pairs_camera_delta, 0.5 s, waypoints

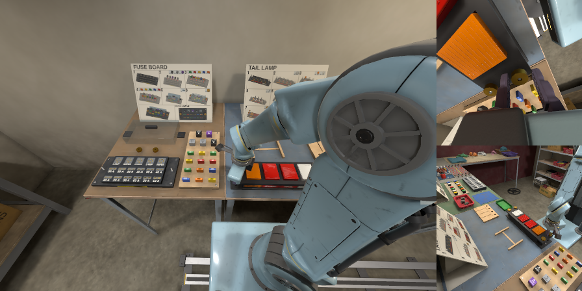R 78 104 575, 0 66 75, -40 69 -61, 35. Base. Camera 576, 0 -66 -76

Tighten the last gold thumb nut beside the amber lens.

position x=-17 y=+1 z=-1 rotation rx=-0.1 ry=-40.3 rz=-46.0 | base forward=+0 left=+0 turn_left=+0.0
